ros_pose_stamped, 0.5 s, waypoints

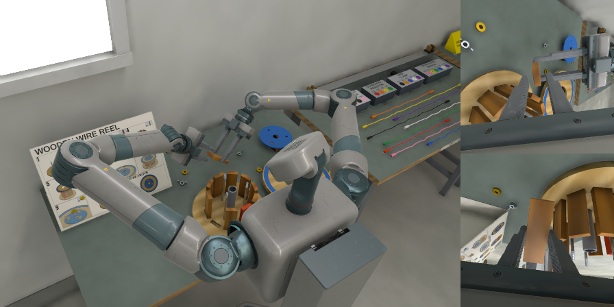R 566 -90 1002, -18 69 -70, -97 -25 0, 41. L 549 -24 1062, 18 -68 -71, 19 -68 71, 35. Base. Camera -363 559 2115, 57 -43 -69, -54 -84 8
right_pose: {position: {x: 0.5656, y: -0.0903, z: 1.0024}, orientation: {x: -0.730, y: 0.565, z: 0.305, w: 0.234}}
right_gripper: {position: 0.0410}
left_pose: {position: {x: 0.5493, y: -0.0236, z: 1.0619}, orientation: {x: 0.916, y: 0.122, z: 0.049, w: 0.378}}
left_gripper: {position: 0.0345}
base: {forward: 0.0000, left: 0.0000, turn_left: 0.000}

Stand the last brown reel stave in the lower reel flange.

right_pose: {position: {x: 0.5656, y: -0.0905, z: 1.0024}, orientation: {x: -0.731, y: 0.565, z: 0.304, w: 0.234}}
right_gripper: {position: 0.0295}
left_pose: {position: {x: 0.5559, y: -0.0525, z: 1.0306}, orientation: {x: 0.913, y: 0.118, z: 0.047, w: 0.387}}
base: {forward: -0.0001, left: 0.0000, turn_left: 0.000}
